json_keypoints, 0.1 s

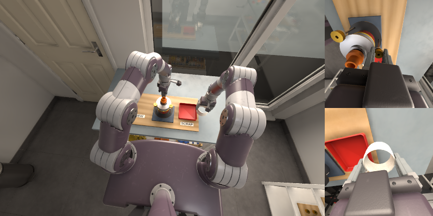R 483 -241 103, 0 0 -100, -1 -100 0, 84. L 513 53 193, 0 0 -100, 97 -23 1, 24. Base. Head 7 60. Camera 11 7 885, 49 6 -87, 12 -99 0
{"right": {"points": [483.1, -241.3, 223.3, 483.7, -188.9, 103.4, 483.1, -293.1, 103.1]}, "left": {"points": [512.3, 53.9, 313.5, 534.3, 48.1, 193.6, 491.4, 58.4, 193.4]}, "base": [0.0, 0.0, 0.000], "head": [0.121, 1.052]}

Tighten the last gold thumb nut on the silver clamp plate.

{"right": {"points": [482.4, -241.3, 224.2, 483.1, -193.9, 104.3, 482.5, -288.2, 104.1]}, "left": {"points": [510.6, 53.2, 313.6, 518.9, 46.3, 193.7, 504.7, 60.3, 193.5]}, "base": [-0.1, 0.2, 0.000]}
